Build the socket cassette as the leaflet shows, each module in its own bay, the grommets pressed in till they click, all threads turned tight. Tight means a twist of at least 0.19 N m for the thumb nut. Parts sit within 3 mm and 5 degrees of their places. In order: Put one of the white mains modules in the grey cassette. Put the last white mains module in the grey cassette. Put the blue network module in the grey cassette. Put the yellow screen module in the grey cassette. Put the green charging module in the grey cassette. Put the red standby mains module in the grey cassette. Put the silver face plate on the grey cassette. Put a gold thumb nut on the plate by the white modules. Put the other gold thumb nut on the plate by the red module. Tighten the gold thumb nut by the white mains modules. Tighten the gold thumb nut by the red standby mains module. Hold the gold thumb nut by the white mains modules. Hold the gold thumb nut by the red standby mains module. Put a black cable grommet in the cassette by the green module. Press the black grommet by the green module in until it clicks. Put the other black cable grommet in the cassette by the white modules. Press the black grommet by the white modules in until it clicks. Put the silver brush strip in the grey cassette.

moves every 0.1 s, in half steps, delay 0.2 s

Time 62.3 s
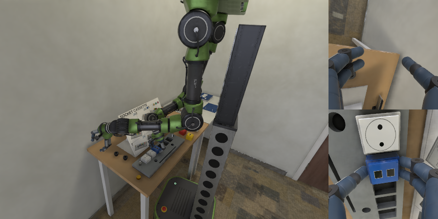C527 R498679453494599510419489558047t500468644i512533646m488533646e555587498 L413649424450586507421452538062t500540645i512461646m488461647e539589408

Rt500493501
hold
hold
Rt500498501
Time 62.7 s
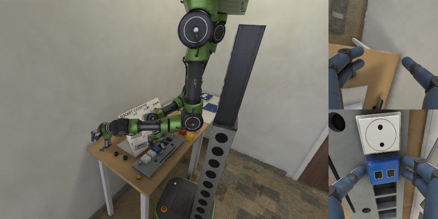C527 R498679452494599510419489558059t500462645i512538646m488538646e555587498 L413649424450586507421452538062t500540645i512461646m488461647e539589408

R503494501
R503480501t500498501
R508460503t500497500i500502500m500502500
R516442510
R535440523499500498500
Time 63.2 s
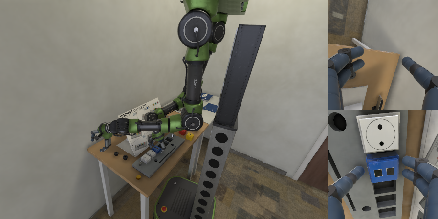C527 R498677453494599510419489558062t500459646i512539646m488539646e555587498 L413649424450586507421452538062t500540645i512461646m488461647e539589408

R557452537497498499500
R582472552
R598490564497496499500
R608500571496496497500
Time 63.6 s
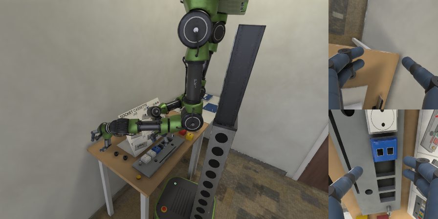C527 R504668456494599509419490557066t500457646i512540646m488540646e563589503 L413649424450586507421452538062t500540645i512461646m488461647e539589408

R609506573496496497500
R609506573496496497500
R609506573496496497500
R611506572496496497500
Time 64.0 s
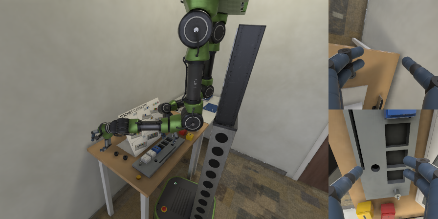C527 R521668468495600507417492556066t500457646i512540646m488540646e580589513 L413649424450586507421451538062t500540645i512461646m488461647e539589408

R611506572496496497500
R610506570
R610506570497496499500
R607506569497496499500
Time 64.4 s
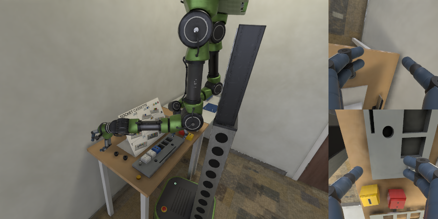C527 R540669480497600504416495554066t500457646i512540646m488540646e599585521 L413649424450586507421451538062t500540645i512461646m488461647e538589408

R602506567497496499500
R586504557497498499500
R566502542497498499500
R540502525
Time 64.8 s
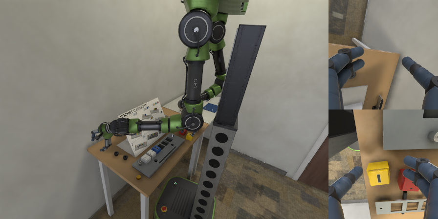C527 R558670492497600502415496552066t500457646i512540646m488540646e617578524 L413649424450586507421451538062t500540645i512461646m488461647e538589408

hold
R506500504
hold
hold
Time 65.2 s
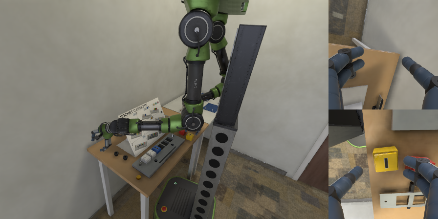C527 R565670496497600501414497552066t500457646i512540646m488540646e626573519 L413649424450586507421451538062t500540645i512461646m488461647e539589408

hold
R499508503t500504500i500498501m500497501
R496518506500498500500t500507499i500495500m500495500
R494536507t500503500i500498500m500498500
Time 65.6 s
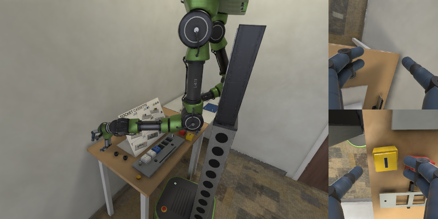C527 R565670497497600501414497552066t500457646i512540646m488540646e626573519 L413649424450586507421451538062t500540645i512461646m488461647e539589408

R494546507t500508499i500493499m500493499
R497544504t500499500i500501500m500501500
R498534501
R500520500
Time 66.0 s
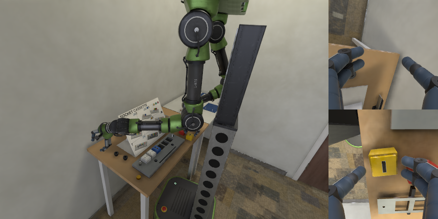C527 R564676498497600501414497551054t500464645i512536646m488535646e624575516 L413649424450586507421451538062t500540645i512461646m488461647e539589408

hold
hold
R502500499t500504500i500496500m500496500
Rt500507500i500493500m500493500
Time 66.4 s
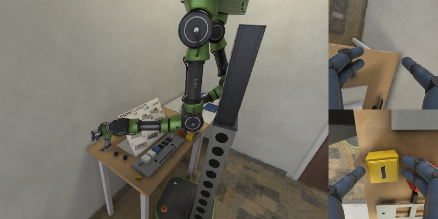C527 R564680498497600501414497551059t500462645i512538646m488538646e622576515 L413649424450586507421451538062t500540645i512461646m488461647e539589408

Rt500508499
Rt500502500i500498500m500498500
Rt500501500i500495500m500495500
Rt500508499i500494499m500493499
Rt500521495i500484497m500484497
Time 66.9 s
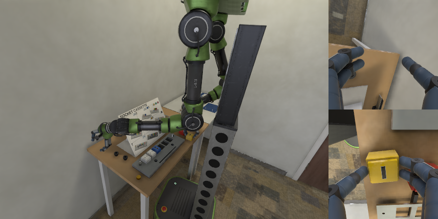C527 R564680498497600501414497551048t500467645i512533646m488532646e622576515 L413649424450586507421451538062t500540645i512461646m488461647e539589408

Rt500532488i500477493m500477493
R500498500t500531488i500476493m500476493
R497484499t500531488i500474492m500474492
R494470496
R477454484
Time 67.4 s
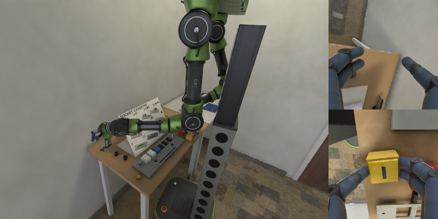C527 R564680498497600501414497551043t500471644i512531646m488531646e622576515 L413649424450586507421451538062t500540645i512461646m488461647e539589408

R456450472
R425458453500504500500
R401472440
R386482430501506502500
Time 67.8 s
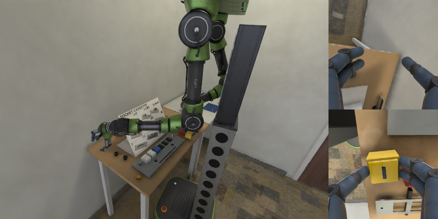C527 R559673495497600502414497551043t500471644i512531646m488531646e619577520 L413649424450586507421451538062t500540645i512461646m488461647e539589408

R379488426501506502500
R379488424501506502500
R379490424501506502500
R379490426501506502500
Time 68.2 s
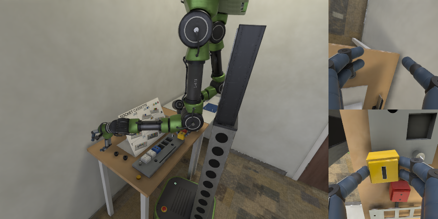C527 R543670485497600502416496553043t500471644i512531646m488531646e606583521 L413649424450586507421452538062t500540645i512461646m488461647e539589408

R382490427501506502500
R388494431501506502500
R401500438
R426512455498504501500
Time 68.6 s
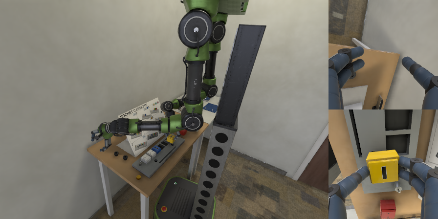C527 R519668471496600504418495557043t500471644i512531646m488531646e580589512 L413649424450586507421452538062t500540645i512461646m488461647e539589408

R453522471
R480528485
R493524494
R502514499501500502500
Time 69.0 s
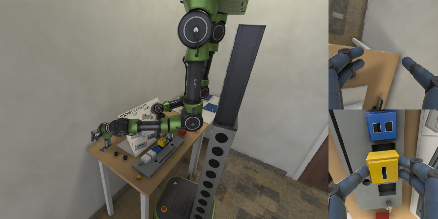C527 R507670464496600503419495558043t500471644i512531646m488531646e570590508 L413649424450587507421452538062t500540645i512461646m488461647e539589408

hold
hold
hold
hold
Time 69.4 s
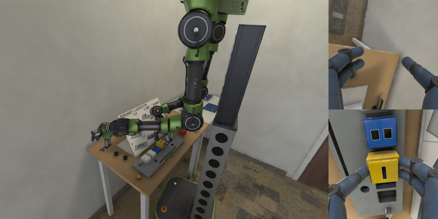C527 R506673463496600504419494558043t500471644i512531646m488531646e568590507 L413649424450586507421452538062t500540645i512461646m488461647e539589408

R501502502
R500502504497500499500
R500502504
R501502502
R503504501
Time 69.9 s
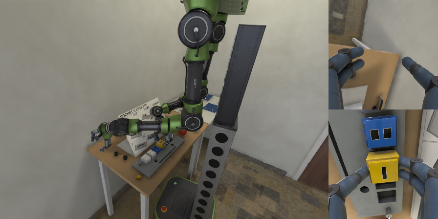C527 R506674463496600503419495558043t500471644i512531646m488531646e568590507 L413649424450586507421452538062t500540645i512461646m488461647e539589408

R502506499
R502508499
R502510499
R503512501
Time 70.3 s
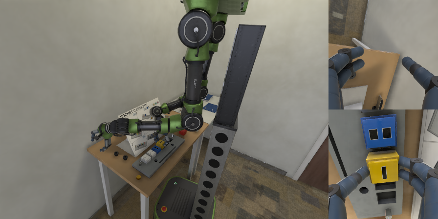C527 R506674464496600503419495558043t500471644i512531646m488531646e568590506 L413649424450586507421452538062t500540645i512461646m488461647e539589408

R503514501
R502516499
R500512500
R502510499
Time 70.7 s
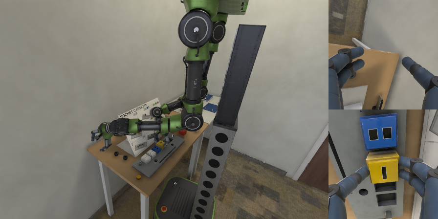C527 R506676464496600503419495559043t500471644i512531646m488531646e567590506 L413649424450586507421452538062t500540645i512461646m488461647e539589408

R503510501
hold
hold
hold
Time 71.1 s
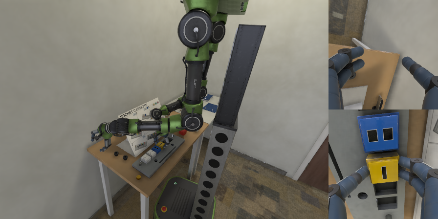C527 R506679464496600503419495559043t500471644i512531646m488531646e566589506 L413649424450586507421452538062t500540645i512461646m488461647e539589408

Rt500516496i500486497m500486497
Rt500501500i500499500m500499500
Rt500499500i500501500m500501500
Rt500498500i500503500m500503500
Rt500497500i500503500m500503500
Rt500493500i500507500m500507500
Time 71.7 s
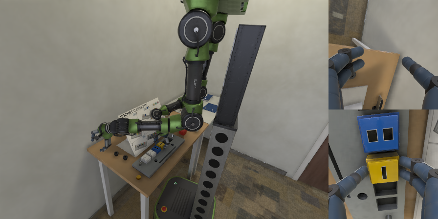C527 R506679464496600502419495559048t500468645i512533646m488533647e566589506 L413649424450586507421452538062t500540645i512461646m488461647e539589408

R502500499t500492501i500505500m500505500
Rt500494501
hold
hold
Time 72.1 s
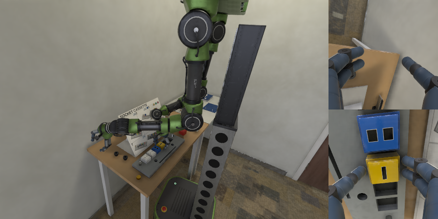C527 R506679464496600503419495559059t500462645i512538647m488538647e566589506 L413649424450586507421452538062t500540645i512461646m488461647e539589408

R503490501
R503474501
R503452507500506500500t500498500i500502500m500502500
R505428515500514500500
R513418538500530500500i500502500
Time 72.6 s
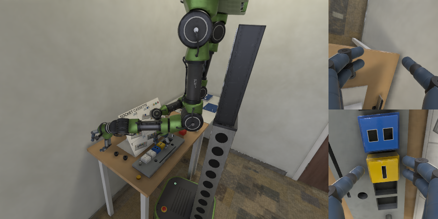C527 R506677464496600503419495559061t500460646i512539646m488539647e568590506 L413649424450586507421452538062t500540645i512461646m488461647e539589408

R521420563498546501500
R529432590498558501500
R534444610496562502500
R538454624497560504500
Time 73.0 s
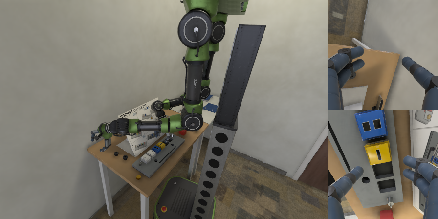C527 R507665469496600503428496570065t500458646i512540646m488540647e575590510 L413649424450586507421452538062t500540645i512461646m488461647e539589408

R538464630499556503500
R539470632499552503500
R537478633502548504500
R536484635502548504500
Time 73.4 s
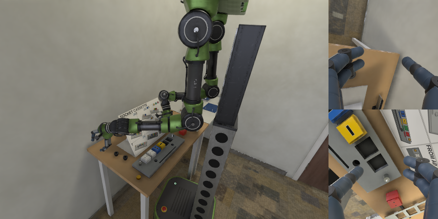C527 R513656489496600501457497590065t500458646i512541646m488540647e592588511 L413649424450586507421451538062t500540645i512461646m488461647e538589408

R535490636502548504500
R533494637501550502500
R527500639501552502500
R521506640501556502500
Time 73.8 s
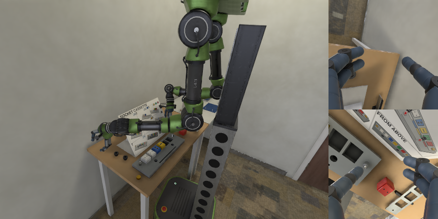C527 R519653514494600501488498599065t500458646i512541646m488540647e599585497 L413649424450586507421451538062t500540645i512461646m488461647e539589408

R515512641501560502500
R503518640503566501500
R491524637502570499500
R470530629502574499500
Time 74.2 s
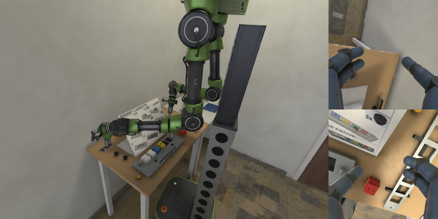C527 R522653535494600502516499599065t500458646i512541646m488540647e591587492 L413649424450586507421451538062t500540645i512461646m488461647e539589408

R449536618500578500500
R426540601502576499500
R407542579501572497500
R388540554501564497500
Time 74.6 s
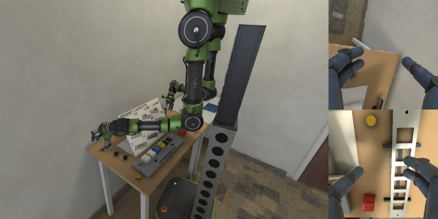C527 R518658557496600504555499583065t500458646i512541646m488540647e580589500 L413649424450586507421452538062t500540645i512461646m488461647e539589408

R376538531502554499500
R371532512503544501500
R371528498503536501500
R388522491501526502500
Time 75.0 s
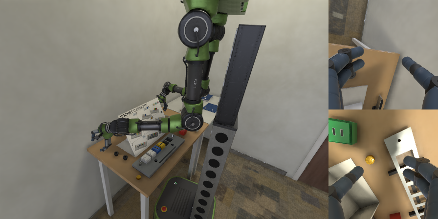C527 R501665568500600505583498556065t500458646i512541646m488540647e571590512 L413649424450586507421452538062t500540645i512461646m488461647e539589408

R413516490501518502500
R445510490501510502500
hold
hold
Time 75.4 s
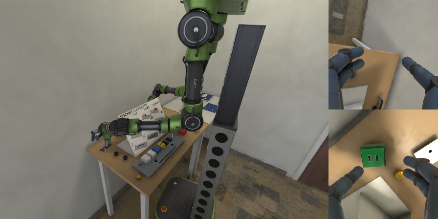C527 R480670568501600506592497540065t500458646i512541646m488540647e560588520 L413649424450587507421452538062t500540645i512461646m488461647e539589408

hold
hold
hold
R501508502
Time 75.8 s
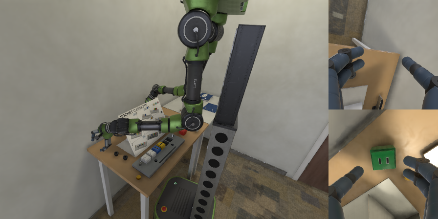C527 R478670567501600506592497538065t500458646i512541646m488540647e559588520 L413649424450586507421452538062t500540645i512461646m488461647e539589408

R500520504
R501534506
R501544506
R502542504
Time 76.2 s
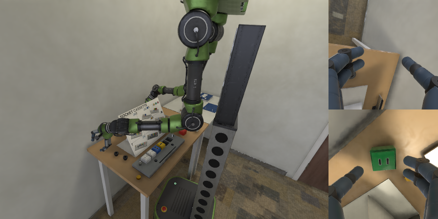C527 R478672568501600506592497538065t500458646i512541646m488540647e558588521 L413649424450586507421452538062t500540645i512461646m488461647e539589408

R501532502t500504500i500496500m500496500
R503518501t500512500i500488500m500488500
Rt500512500i500488500m500488500
R502500499t500501500i500499500m500499500
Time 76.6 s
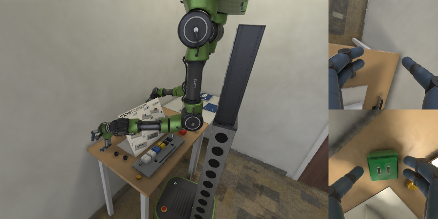C527 R478679568501600506592497539064t500459646i512540646m488540647e556587523 L413649424450586507421452538062t500540645i512461646m488461647e539589408

Rt500508498i500494499m500494499
Rt500520494i500485497m500485497
Rt500532488i500475493m500475493
Rt500531488i500475492m500475492
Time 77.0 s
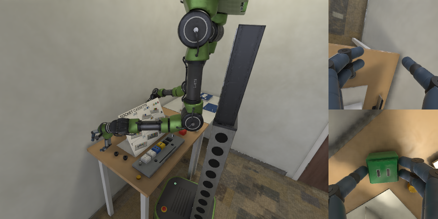C527 R478680569501600506592497538049t500466645i512533647m488533647e555587523 L413649424450586507421452538062t500540645i512461646m488461647e539589408

R502496499i500474492m500474492
R502484499m500473492
R506468499501498497500
R522450501504488494500
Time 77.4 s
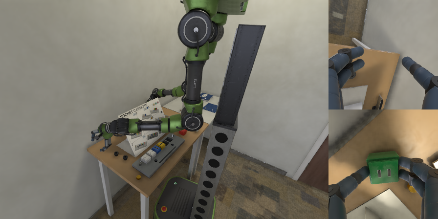C527 R478680569501600506592497538043t500470644i512531646m488531646e555587523 L413649424450586507421452538062t500540645i512461646m488461647e539589408

R542440505504476489500
R570442507507456492500
R590446509510440498500
R607454503512430508500
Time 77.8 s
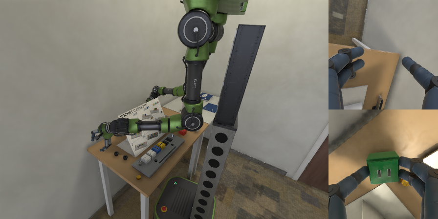C527 R481673569503600507590494544043t500470644i512531646m488531646e558588521 L413649424450586507421452538062t500540645i512461646m488461647e539589408

R613456496512426516500
R614458480510430517500
R616458464509438514500
R611462444504452500500
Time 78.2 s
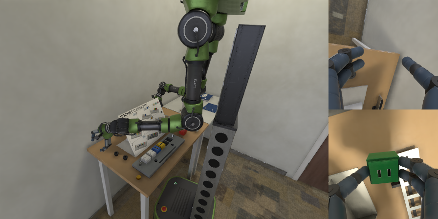C527 R497665570496599514568492573043t500470644i512531646m488531646e569590513 L413649424450586507421452538062t500540645i512461646m488461647e539589408

R605466427502464486500
R596472411499474474500
R585478399496482467500
R571488387489488463500
